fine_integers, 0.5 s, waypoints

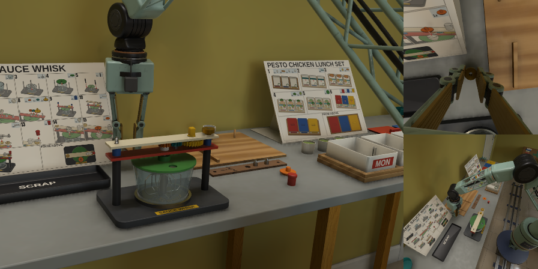R 249 -834 918, 0 -1 -100, -97 26 -1, 27. Base. Camera 651 259 1303, -48 -83 -28, -87 48 6
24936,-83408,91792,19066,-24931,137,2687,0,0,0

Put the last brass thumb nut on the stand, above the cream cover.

26236,-80640,98333,23453,-20814,14,5,-64,-1,-1
